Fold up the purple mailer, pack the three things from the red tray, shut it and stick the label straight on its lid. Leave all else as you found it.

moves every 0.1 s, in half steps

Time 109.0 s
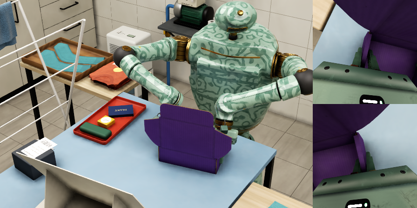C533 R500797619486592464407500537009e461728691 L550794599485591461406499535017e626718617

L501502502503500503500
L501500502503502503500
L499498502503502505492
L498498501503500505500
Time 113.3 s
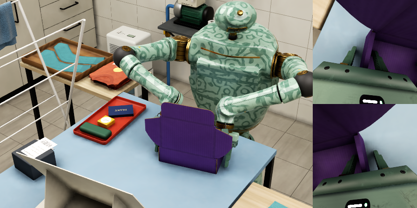C533 R500797618486592464407500536067e461728691 L551797599486592462407500536049e627720616

R500506500498500501540
R500506500498500501511
R498498499 L501502498
R498450499499500502500 L501482498
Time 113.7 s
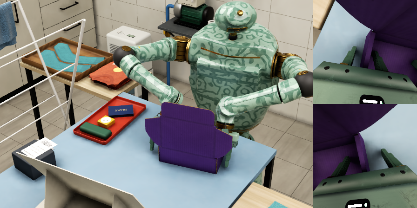C533 R500797618486592463407500536093e461728691 L552797599486592463407500536049e627720616

R494400505502496501500 L501458498
R486388533507480498500e499462518 L501442502499500502500e509464511
R475412565513462498500e465458575 L502440507502500501500e508476509
R459454584514446496500e454474593 L504444509504500499500e513470512
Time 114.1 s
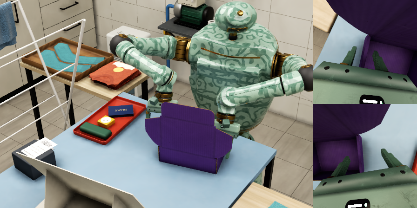C533 R497778625491594467403499523093e457719700 L552787599485592463407500536049e629715618

R452480586513436498500 L508446509506500500500
R449494587515432500500 L519450508508498502500
R449496587515432500500 L532456505511496505500
R449496587514434502500 L541466502514496510500
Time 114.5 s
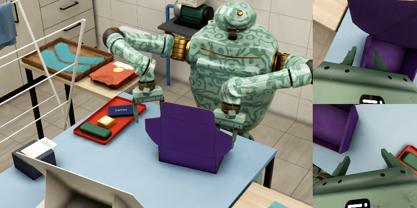C533 R486775642505597475403499476093e448719720 L555776601484593468406496535049e635710620

R449496587512434503500 L549474498517496513500
R449498589513432506500 L551480496516496515500
R449498589513432506500 L552482494516494515500
R447496589512432508500 L552482494516494515500
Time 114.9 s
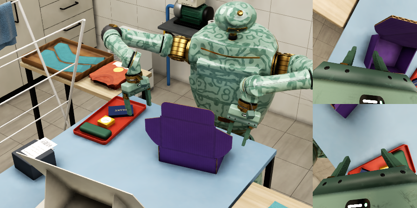C533 R474773662511599488429499430093e445723736 L567771600474594479406480530049e651713621

R447496589510432509500 L554484495517496513500
R447498589507432510500 L554484495517496513500
R449498589507432510500 L554484495516494515500
R448498587507432512500 L552484494514494515500
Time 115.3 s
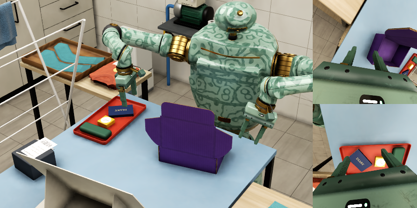C533 R463773680508600496470499405093e444728751 L578768599464593489408467523049e665719625

R448502585505434512500 L552484494514496515500
R454526578503440511500 L552482494516496515500
R463548564504450509500 L550484494517494513500
R478540539504470507500 L533490495510496507500
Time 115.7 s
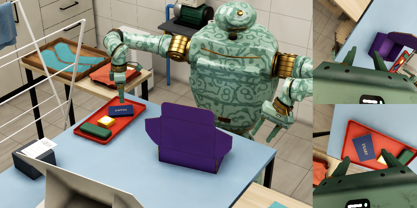C533 R455777694502600499505499400093e446740764 L587765598456590497411457516049e676724630

R491518516
L500500500500500500500
hold
R500502500
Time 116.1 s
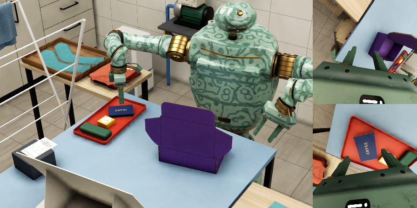C533 R454779695500600500510500401093e446742765 L588764598455589499412455515049e677725631

R496518499
R493534496500502500500
R491542495
R491542495500502500500
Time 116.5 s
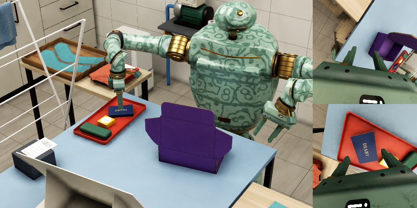C533 R453785695500600501509501400093e446743765 L588765598455589499412455515049e677725631

R495544496
R499544498
R500544500
R501542502
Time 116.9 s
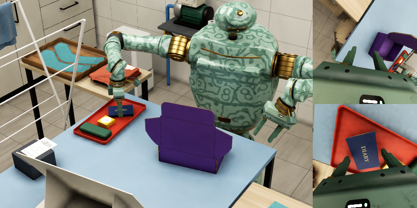C533 R452796694500600501509501400093e447745766 L588764598455589499412455515049e677725631

R499524502498500499500
R500508500
hold
hold
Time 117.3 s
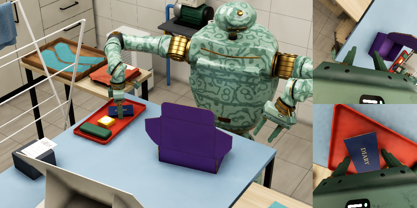C533 R452798694500600500509500400093e447745766 L588764598455589499412455515049e677725631

R499500502500500500496
hold
R502498501500500500496
R502498501
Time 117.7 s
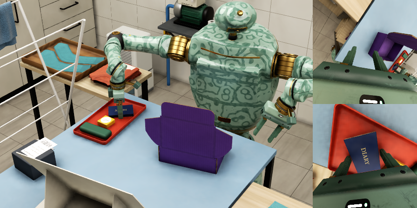C533 R452798694500600500509500400086e447745766 L588765598455589499412455515049e677725631

R500498500500500500496
hold
R500500500500500500496
hold
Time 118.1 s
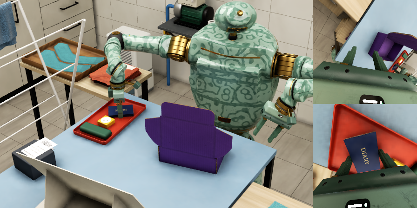C533 R452798694500600500509500400078e447745766 L588765598455589499412455515049e677725631

R501500502500500500496
hold
R500498500500500500496
R500498500
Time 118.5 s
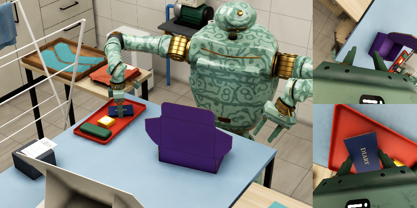C533 R452798694500600501509500400075e447745766 L588765598455589499412455515049e677725631

R500490500
R499444502
R503396497
R525386478500504500500
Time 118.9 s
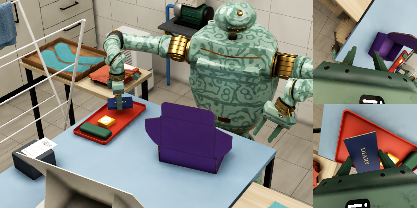C533 R452787694500600500509500400075e446743765 L588764598455589499412455515049e677725631

R551406454502508501500
R577442431502512501500
R592476414500514500500
R600494406498516499500
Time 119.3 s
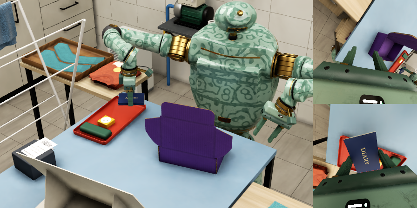C533 R466774681499600501501501400075e444729749 L588765598455589499412455515049e677725631

R602498407498516499500
R600498408498516499500
R603496405499516498500
R603496405499516498500
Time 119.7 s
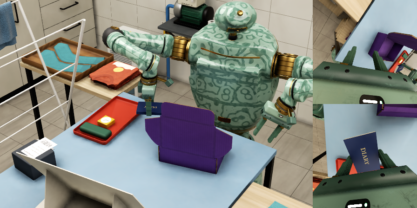C533 R489774659500600501488501401075e448720722 L588765598455589498412456515049e677725631

R603496405498514499500
R600496406498514499500
R603496405498516499500
R603496403498516499500
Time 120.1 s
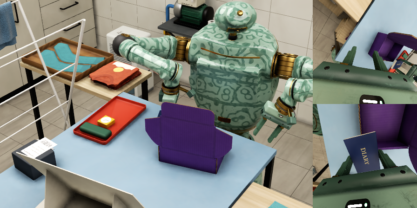C533 R508773642500600502479502402075e461717696 L588765598455589498412456515049e677725631

R601496404496516499500
R601496404496516499500
R600502408498514499500
R588526420498512499500
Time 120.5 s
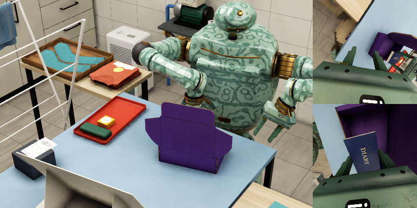C533 R529773622500600502468502405075e481717677 L588765598455589498412456515049e677725631

R569554437498510501500
R538568463496506499500 L499498502
R515570486
R501570498498502499500
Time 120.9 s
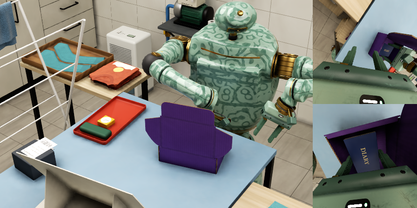C533 R538788613501600501464501407075e491725669 L588764598455589499412455515049e677725631

R498568501
R499554502
R499534502
R499516502
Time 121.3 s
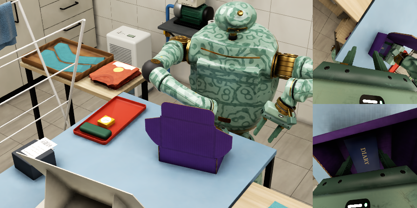C533 R538798614500600501463501407075e491732668 L588764598455589499412455515049e677725631

hold
hold
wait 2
R499498502500500500510
hold
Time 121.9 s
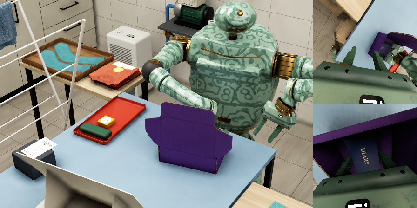C533 R538798614500600501463501407076e491732668 L588764598455589499412455515049e677725631

hold
hold
R500490500
R500438500
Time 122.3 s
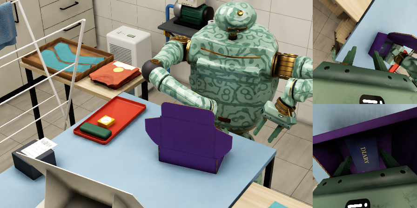C533 R538798614500600501463501407085e491732668 L588765598455589499412455515049e677725631

R495386503500502500500
R469372520500516500500
R438396542500534500500
R403440561500552500500
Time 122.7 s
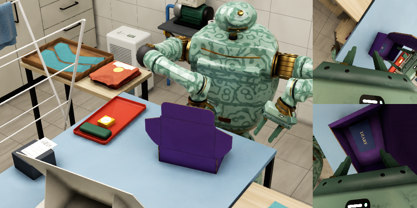C533 R529773619500600500449500414085e485718674 L588764598455589499412455515049e677725631

R381476573500564500500
R370496581502570501500
R370500583502572501500
R372500581502572501500
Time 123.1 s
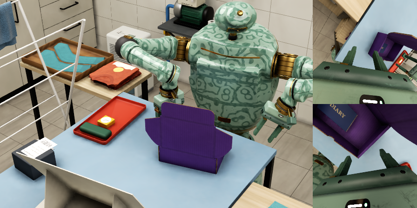C533 R503771635501600500414500449085e464717692 L588764598455589499412455515049e677725631

R372500581502570501500
R370502581502570501500
R368502582502572501500
R370500581502570501500
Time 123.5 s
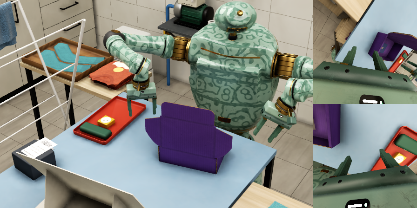C533 R476771651501600500400501497085e449721715 L588764598455589499412455515049e677725631

R370500583502570501500
R372502581501570502500
R375506578501570502500
R386530571502562501500
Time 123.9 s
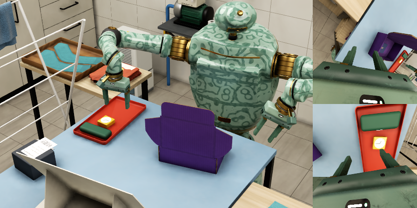C533 R452771665501600499408501540085e444727737 L588764598455589499412455515049e677725631

R408552557502550501500
R444544536503530503500
R480518513501512502500
hold
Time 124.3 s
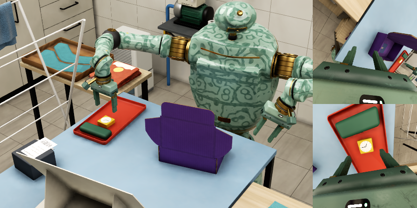C533 R440779673500600500420500560085e443732745 L588764598455589499412455515049e677725631

hold
R499518504502500501496
R501536504
R503544505500502500496
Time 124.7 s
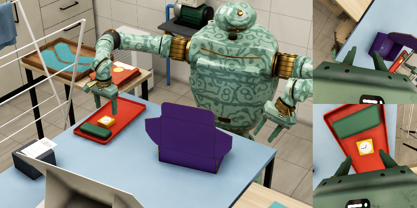C533 R440782673500600501420500560081e443733745 L588764598455589499412455515049e677725631

R503544505
R501544504
R499544502
R500542500500502500500
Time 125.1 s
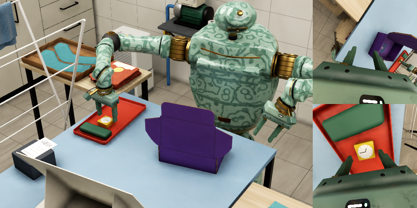C533 R440793674500600501421500561077e443736746 L588764598455589499412455515049e677725631

R501540502
R501526502500500500497
hold
hold
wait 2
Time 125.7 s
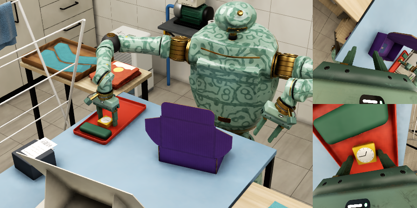C533 R440798674500600501421500562074e442738746 L588764598455589499412455515049e677725631

hold
R500498500500500500496
hold
R500500500500500500496
hold
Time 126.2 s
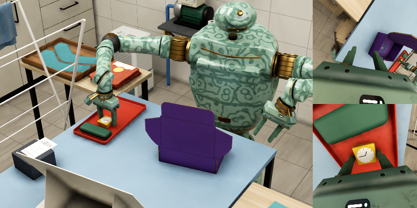C533 R440797674500600501421500562066e442738746 L588764598455589499412455515049e677725631

R501500502500500500496
hold
R500498500500500500496
R500498500
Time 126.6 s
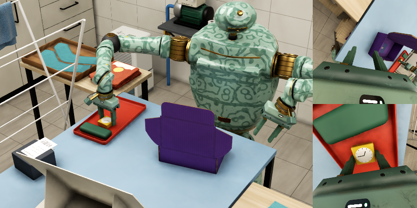C533 R440798674500600501421500562058e442738746 L588764598455589499412455515049e677725631

R500498500500500500496
hold
R500500500498500499496
hold
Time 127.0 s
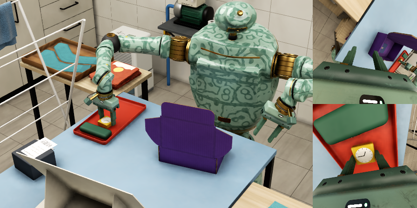C533 R440798674500600501421500562056e442738746 L588764598455589499412455515049e677725631

R501468502
R501414502e502470501 Le500502500
R517384490499488502500
R546396470501468502500
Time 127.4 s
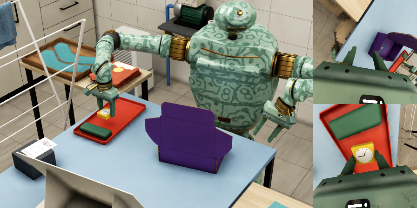C533 R440786674501600500421501561055e443733746 L588764598455589499412455515049e677725631

R573434450502450501500
R587468438502438499500
R596488436501432498500
R598496435498430499500
